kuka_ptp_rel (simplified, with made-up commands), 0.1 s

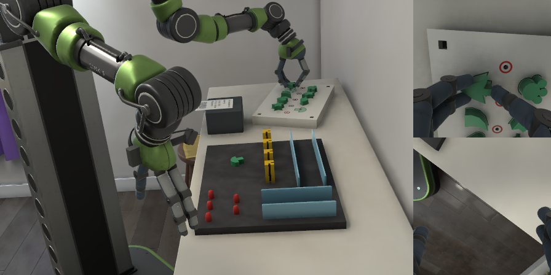R joints -8 58 17 6 -115 9, 665 -124 175, 0 0 -100, 100 0 0, 126, tips 0 -75 146, 12 74 147, -12 74 147. L joints 83 14 75 35 -69 116, 197 716 59, -2 -1 -100, 89 45 -2, 20, tips 0 18 144, 12 -18 146, -12 -20 146. Torso joints 744. Base. Camera 1334 -499 656, -73 53 -42, 63 77 -11

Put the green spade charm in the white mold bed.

L: PTP_REL {A1 -0.26, A2 -0.13, A3 0.15, A4 -0.55, A5 0.22, A6 0.54}
L: GRIP(5.0)
